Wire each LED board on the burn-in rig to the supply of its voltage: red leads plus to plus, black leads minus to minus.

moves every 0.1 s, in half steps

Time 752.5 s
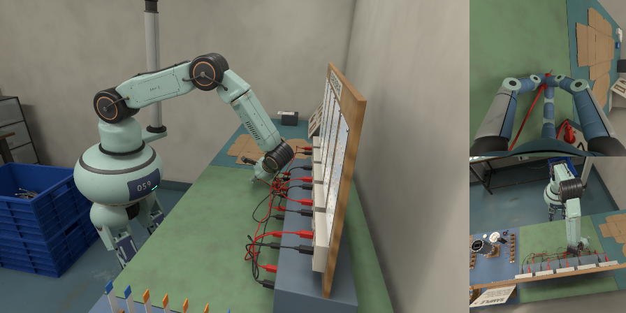C523 R519631495478566572573462557005t500488646i504502643m489510646e477523461

Rt500507497
hold
R498500499500502500500t500509496i496498498m511491494
R494492498502516501500t500514493i490495494m517487489
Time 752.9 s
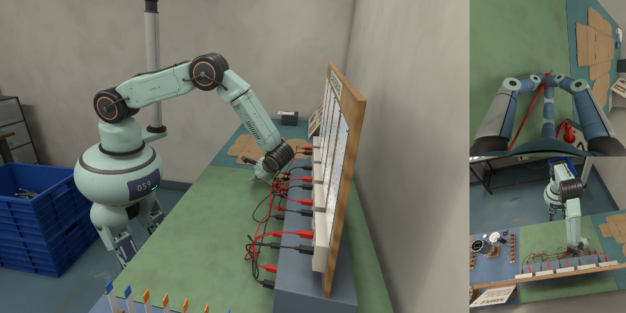C523 R519631495478566572573462557005t500488646i504502643m489510646e477523461

R493482497504530501500t500514492i490494493m518487488
R491474496504534500500
R489468496504534500500t500513493i492495494m517487489
R488460493504536500500
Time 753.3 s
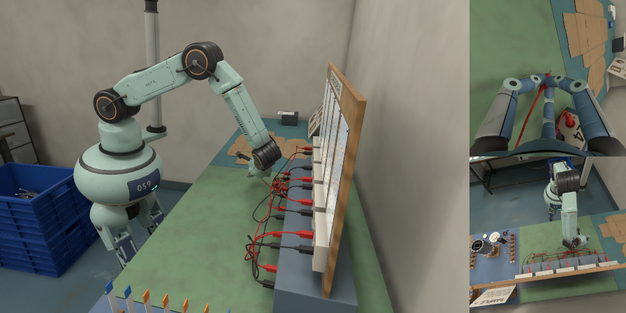C523 R517626494496564577585461536004t500489646i503502642m489510646e472514458

R487456489504536500500
R488452487504536500500
R490452486504536500500
R494454483504534500500
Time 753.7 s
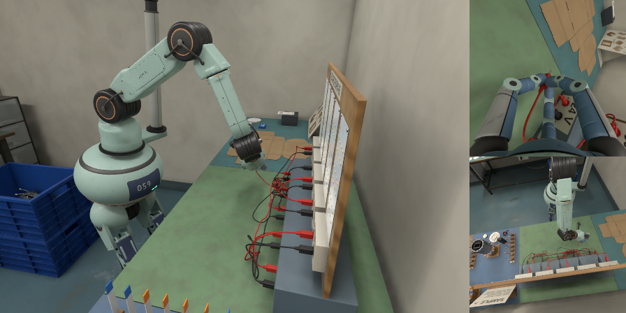C523 R516617492516562577591460513004t500489646i503502642m489510646e463501456

R496454482504534500500
R499454480504534500500t500512493i493496495m516487489
R502456477503534497500
R505456474503536497500
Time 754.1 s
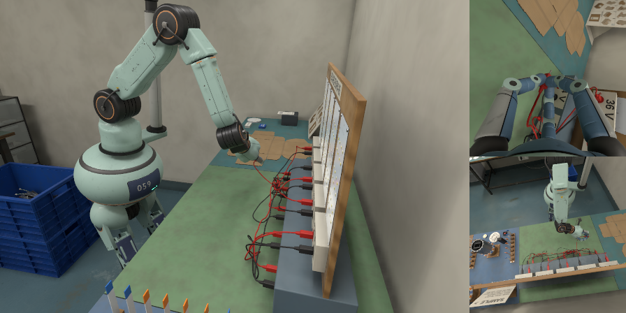C523 R516606487539559571590459485004t500489646i503502642m489510646e455491456

R510458474505536498500
R514462473503536497500
R519466473503536497500
R523470472503536497500t500513493i492495494
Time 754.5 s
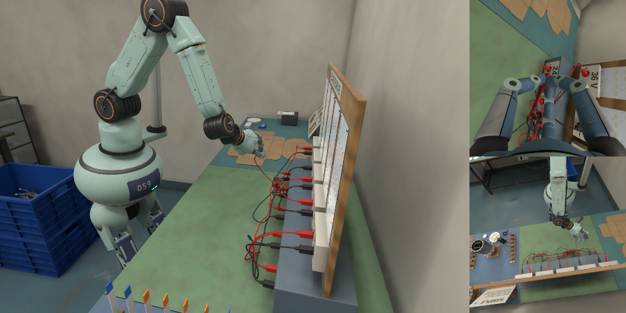C523 R520597481558556559581458460004t500489646i503502642m489509646e448483457

R528474472503536497500
R530480473501536496500
R534484472501536496500t500514492i491495494m518486487
R538490474501536496500t500515492i490494493m519485486
